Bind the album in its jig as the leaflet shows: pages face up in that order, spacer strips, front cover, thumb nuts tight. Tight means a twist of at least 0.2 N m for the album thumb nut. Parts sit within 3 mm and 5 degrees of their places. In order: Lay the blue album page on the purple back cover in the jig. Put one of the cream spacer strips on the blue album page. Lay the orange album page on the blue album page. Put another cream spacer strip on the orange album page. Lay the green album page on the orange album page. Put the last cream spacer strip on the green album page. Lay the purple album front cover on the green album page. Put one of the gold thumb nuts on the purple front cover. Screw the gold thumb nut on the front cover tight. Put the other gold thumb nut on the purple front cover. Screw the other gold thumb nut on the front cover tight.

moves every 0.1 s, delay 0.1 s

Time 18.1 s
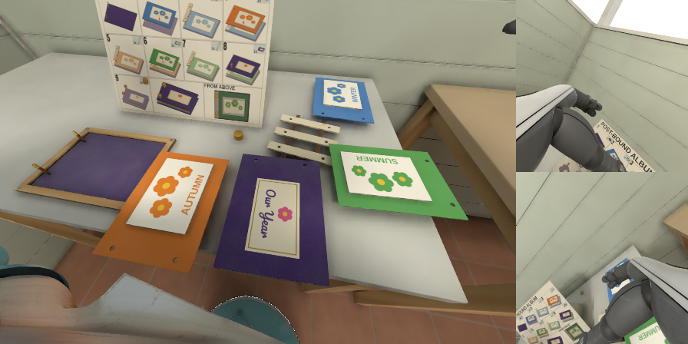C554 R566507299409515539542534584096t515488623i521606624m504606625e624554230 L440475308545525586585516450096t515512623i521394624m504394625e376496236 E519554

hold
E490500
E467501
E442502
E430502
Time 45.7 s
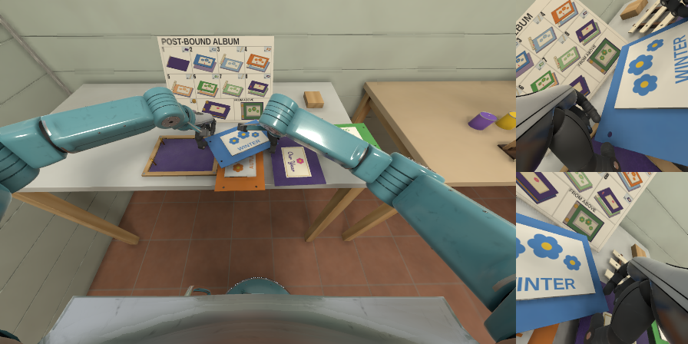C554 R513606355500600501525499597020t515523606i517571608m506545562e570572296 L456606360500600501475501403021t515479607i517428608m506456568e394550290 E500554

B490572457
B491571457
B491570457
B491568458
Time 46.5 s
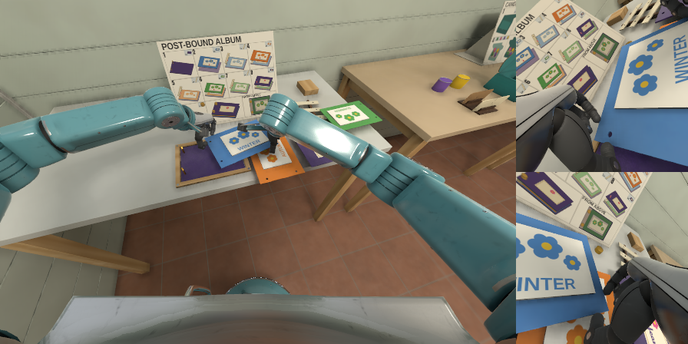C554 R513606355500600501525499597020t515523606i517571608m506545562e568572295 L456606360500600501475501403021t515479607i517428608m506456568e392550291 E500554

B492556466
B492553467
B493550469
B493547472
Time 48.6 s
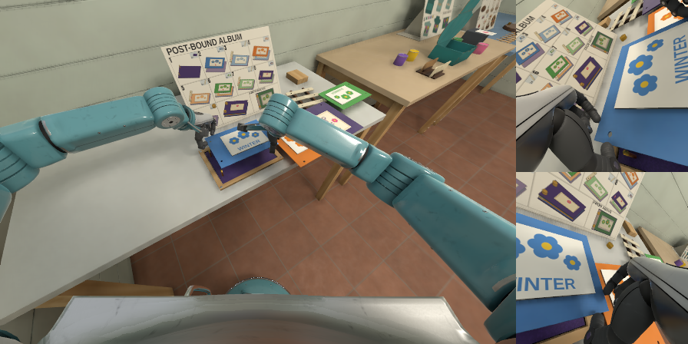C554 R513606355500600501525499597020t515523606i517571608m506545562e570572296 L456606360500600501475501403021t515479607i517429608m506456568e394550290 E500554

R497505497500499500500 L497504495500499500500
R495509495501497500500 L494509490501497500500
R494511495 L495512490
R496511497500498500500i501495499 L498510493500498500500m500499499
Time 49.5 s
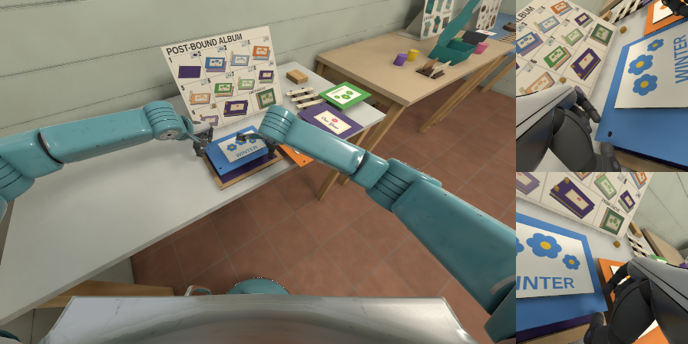C554 R511611353500600501521499598018t515524606i517569608m506545562e570575295 L454611356500600502479502402021t515479607i517429608m506456567e391553287 E500554

R500500500501500501500 L502500500501500500500
R500501500
R500502500501500500500 L502501500501500501500
R499503500 L502502500
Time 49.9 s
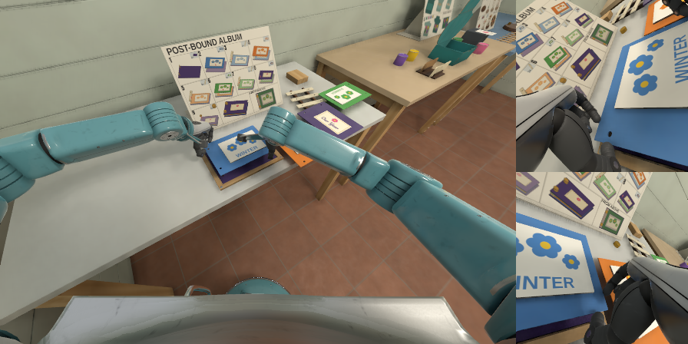C554 R511611353499600502521498598018t515524606i517569607m506545562e571575294 L454611356499600503479503402021t515479607i517429608m506456567e391553287 E500554

R499503500 L502503500
R499503500 L501503500
R499503500 L501503500
R499503500 L501502500
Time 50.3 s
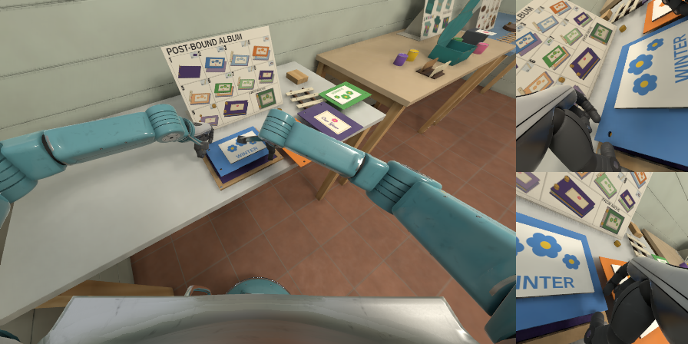C554 R511612353499600503521498598018t515524606i517569607m506545562e571576294 L454612356499600503479503402021t515479607i517429608m506456567e392554287 E500554

L501502500
hold
hold
hold
R499501500 L502501500
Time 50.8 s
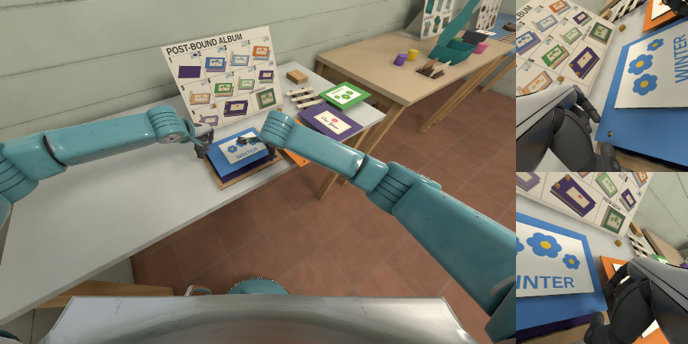C554 R511613353499600503521498598017t515525606i517569607m506545562e571576294 L454613356499600503479503402021t515479607i517429608m506456567e392554287 E500554

R499503500 L502503500
R499505499 L502505499
R499506499 L502506499
R499506500 L502506500500501499500
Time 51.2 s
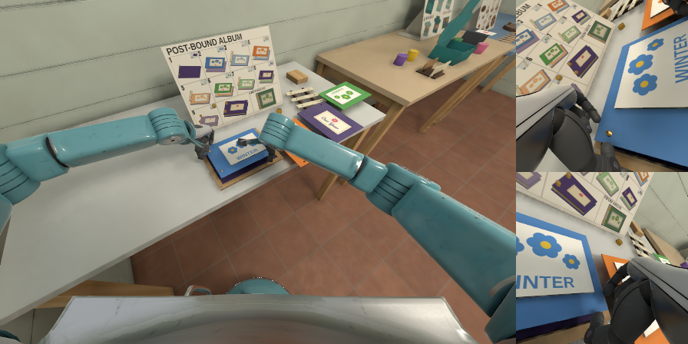C554 R511615353499600502521498598017t515525606i517569607m506545562e571577294 L454615356499600503479503402021t515479607i517429608m506456567e392555287 E500554

R499505500 L502505500
R499505500 L501505500
R499506499 L502505499
R499505499 L502505499
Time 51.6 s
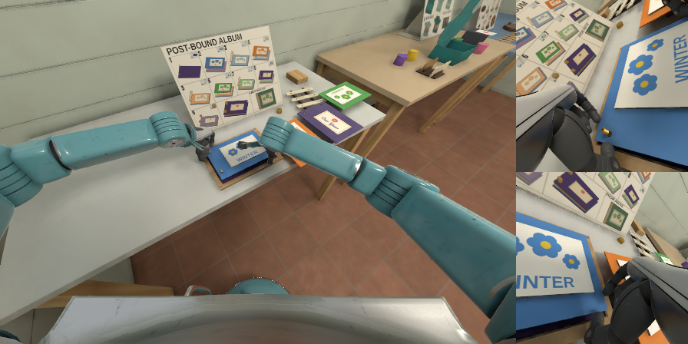C554 R511617353499600503521498598017t515525606i517569607m506545562e571578293 L454617356499600503478503402021t515478607i517429608m506456567e392556287 E500554

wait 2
R499500500
hold
Rt501503499i501496499 Li501503499m500501501
R500499501501501500500t500501500i500499500 L501499500t501500500i500500499m500501503
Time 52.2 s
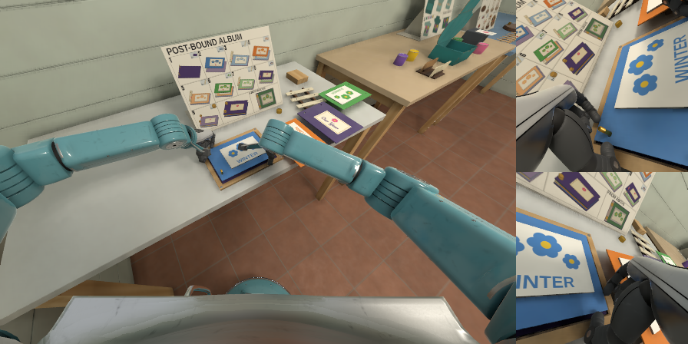C554 R511618353499600502521498598017t515525606i517569607m506545562e571578292 L454618356499600503478503402021t515478606i517429608m506456567e392557286 E500554

R502499501t500499500i500501500 L499499501t500503500i500496499m500501505
R505499500500500500500t500498500i500502500 L495499501t500505500i499494500m500500506
R508496500t500497500i500503500 L492495501t500505500
R509486500m500499504 L491485500t501503500
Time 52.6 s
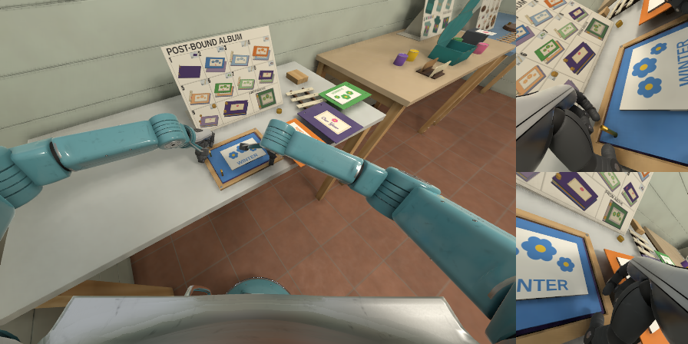C554 R512618353499600503522497598019t515523606i517571608m506545562e572579292 L453618356499600503478503402026t515482607i516424607m506457573e392557286 E500554

R508477500t501498500m500499506 L492477500
R506474500m500500506e506488506 L495475500e494485499
R503478500m500500506e504489506 L497480500
R501488500m500500505 L499489500
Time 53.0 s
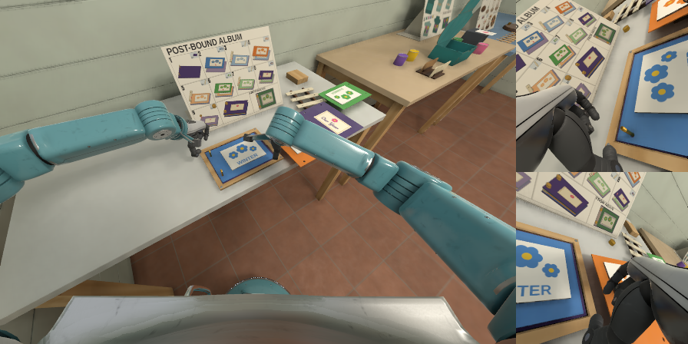C554 R515608353499600503522497598022t516521606i517572608m506544569e575574294 L450608356499600503478503402029t516484607i516423608m506456574e388551285 E500554

Rm500500504
hold
Rm500500502
R500498500e497503497 L500498500501500500500e501504498
R500491500e490509490 L501491500e503513494
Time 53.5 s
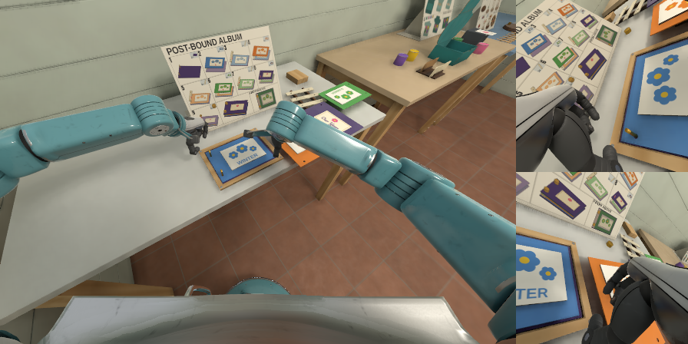C554 R515607353499600503522497598022t516521606i517572608m506544574e575574294 L450607356499600503478503402029t516484607i516423608m506456574e388551285 E500554

R500482500501500500500e482510483 L501483499e506516490
R500478499e478506480 L500479499e510513489
R500480499e476501479 L499480500e512510489
R500487500e476502480 L500487500e514512491
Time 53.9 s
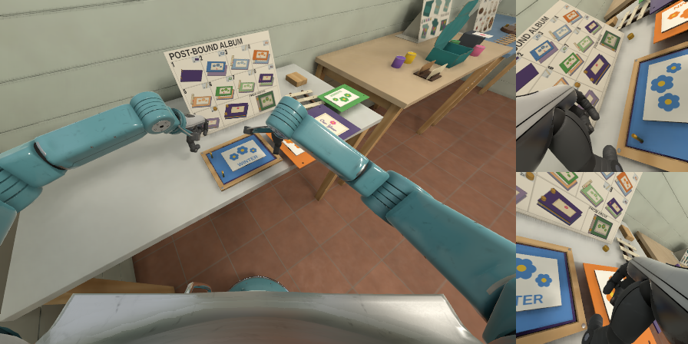C554 R515606355499600504522497598022t516521606i517572608m506544574e566583289 L450606359500600504478504403029t516484607i516423608m506456574e392563283 E500554

R500496501e478508484 Le512516493
Re486509491
R500501500500500500500 L499501501
hold
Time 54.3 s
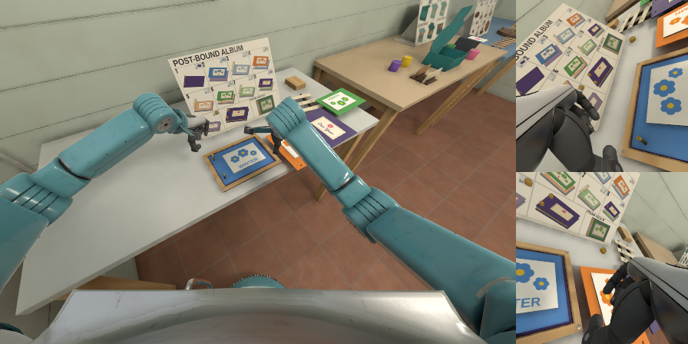C554 R515607357499600503522497598022t516521606i517572608m506544574e560589286 L450608360499600503478503402029t516484607i516423608m506456574e395571282 E500554

hold
R513500501499500497500
R527502502498500494500
R541503503498500492500e532493503
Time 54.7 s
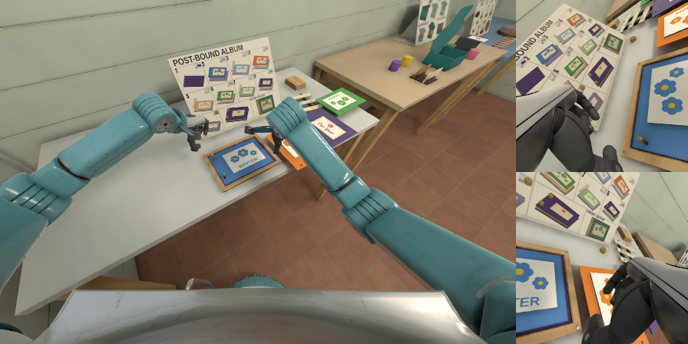C554 R517607357500600503522497598022t516521606i517572608m506544574e561589286 L450607360499600504478504403029t516484607i516423608m506456574e395571282 E500554

R550503503498500490500e539490502
R556503503497500489500e538492499
R557504503496499489500e533494496
R557504503497499489500e532494494
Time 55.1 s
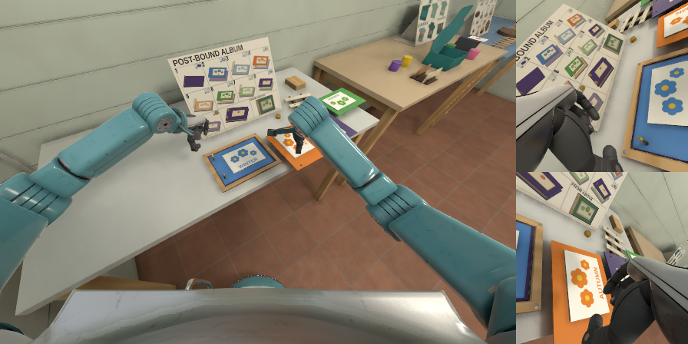C554 R538609358514599500521497598022t516521606i517572608m506544574e575586286 L450607360499600504478504403029t516484607i516423608m506456574e395571282 E500554

R557504503497500489500e531493493
R557505503497500489500e529492492
R557504504497500488500
R557504503497499488500
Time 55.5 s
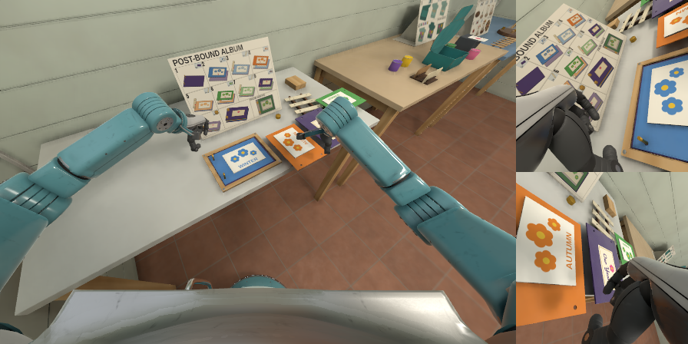C554 R566611359532595495520499598022t516521606i517572608m506544574e591583282 L450607360499600504478504403029t516484607i516423608m506456574e395571282 E500554

R556505503497499489500
R553504503498500490500
R547503502498500490500
R536503502498500492500
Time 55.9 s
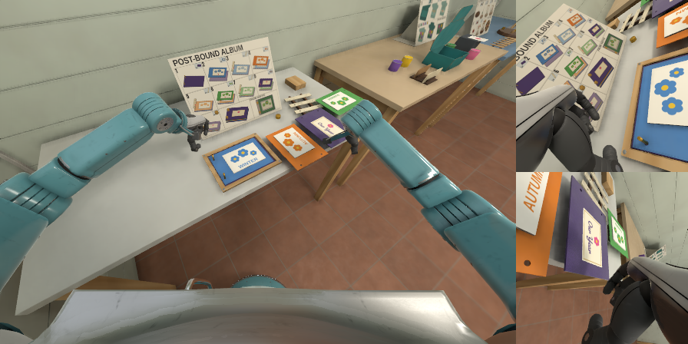C554 R587612360545589491519500598022t516521606i517572608m506544574e599580279 L450608360499600504478504403029t516484607i516423608m506456574e395571282 E500554

R526503501499500495500
R514501501500500497500
hold
hold
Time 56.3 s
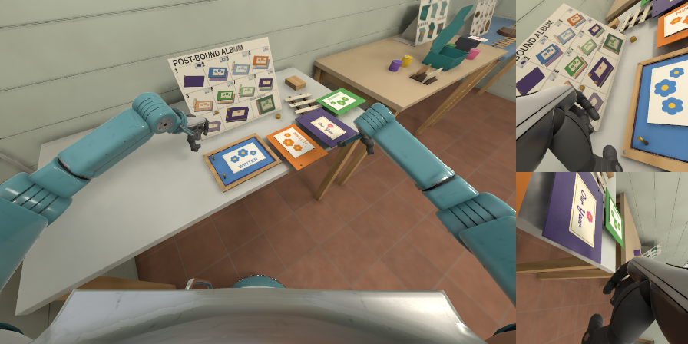C554 R599613361552585490519500598022t516521606i517572608m506544574e602579277 L450608360499600504478504403029t516484607i516423608m506456574e395571282 E500554

hold
hold
B500499501
B504496505
B510489514
